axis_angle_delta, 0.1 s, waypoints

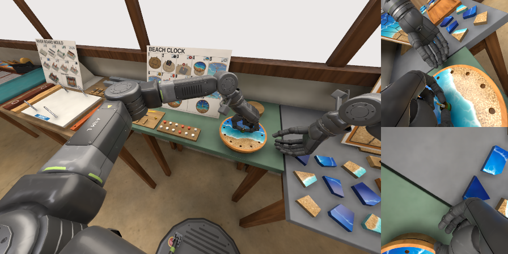R 539 -148 830, 6 83 -56, -4 -55 -83, 21, tips 15 29 124, 21 65 126, 4 65 126, -12 65 122, -27 67 109. L 539 -20 828, 0 0 -100, -6 100 0, 4, tips 17 -33 106, 19 -60 108, 6 -45 63, -10 -42 56, -22 -42 51. Base. Camera 161 31 1251, 59 29 -76, 37 -93 -7

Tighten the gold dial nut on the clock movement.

right position: 0.0 -0.1 0.0; rotation: 0.11 -0.65 0.75 0.3; gripper: 2.1; thumb: 0.0 0.0 0.0; index: 0.0 0.0 0.0; middle: 0.0 0.0 0.0; ring: 0.0 0.0 0.0; little: 0.0 0.0 0.0
left position: -0.1 0.0 0.0; rotation: 0.00 -0.01 -1.00 16.2; gripper: 0.0; thumb: 0.1 -0.7 -0.3; index: 0.1 0.8 -0.4; middle: 0.0 0.0 0.0; ring: 0.0 0.0 0.0; little: 0.0 0.0 0.0
base: 0.1 0.0 0.0
